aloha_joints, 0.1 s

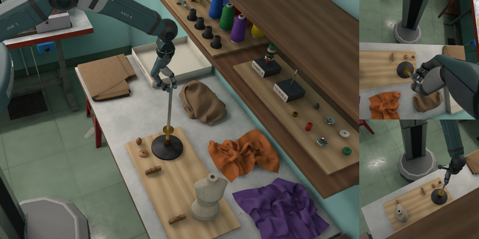R joints -3 58 66 56 -143, 699 2 380, 49 -34 -80, -67 44 -60, 12, tips 15 31 124, 24 60 125, 6 56 126. Torso joints 968. Camera 410 -994 1317, 22 65 -73, 97 -25 7
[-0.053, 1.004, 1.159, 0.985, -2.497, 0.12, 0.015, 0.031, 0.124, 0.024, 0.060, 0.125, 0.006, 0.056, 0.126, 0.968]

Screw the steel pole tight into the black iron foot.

[-0.059, 1.062, 1.045, 1.037, -1.988, 0.00, 0.016, 0.042, 0.121, 0.022, 0.053, 0.123, 0.006, 0.049, 0.123, 0.968]
